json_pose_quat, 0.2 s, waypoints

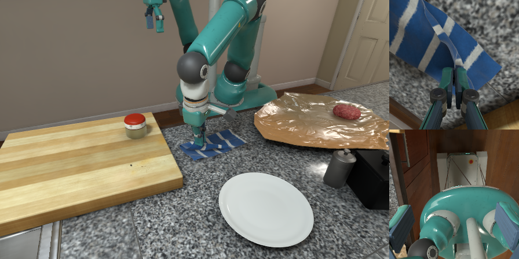R 364 72 290, 0 0 -100, 0 -100 0, 96. L 385 461 41, -17 -12 -98, 81 55 -21, 3. Camera 664 942 420, -40 -75 -53, -88 47 1
{"right": {"position": [0.364, 0.072, 0.290], "rotation": [0.000, -1.000, 0.000, 0.000], "gripper": 0.096}, "left": {"position": [0.385, 0.461, 0.041], "rotation": [0.049, -0.466, -0.878, 0.096], "gripper": 0.003}}

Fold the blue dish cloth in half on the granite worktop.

{"left": {"position": [0.390, 0.468, 0.045], "rotation": [0.058, -0.405, -0.903, 0.130]}}
